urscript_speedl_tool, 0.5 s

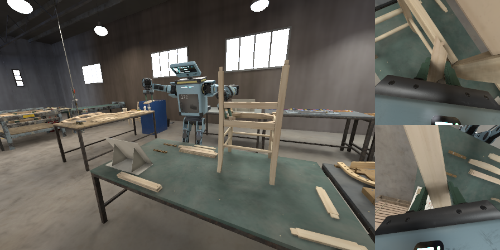R -438 105 1651, 0 100 0, 100 0 8, 51. L 319 218 1129, 18 82 -55, -95 0 -31, 34. Base. Camera 1248, -1 24 97, 100 4 0

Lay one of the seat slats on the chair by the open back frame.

speedl(in_tool([0.000, 0.000, 0.000, 0.00, 0.00, 0.00]), a=5) # right
rq_move(159) # right
speedl(in_tool([-0.011, 0.000, 0.014, 0.00, 0.00, 0.00]), a=5) # left
rq_move(199) # left
set_base([0.000, 0.000, 0.000])
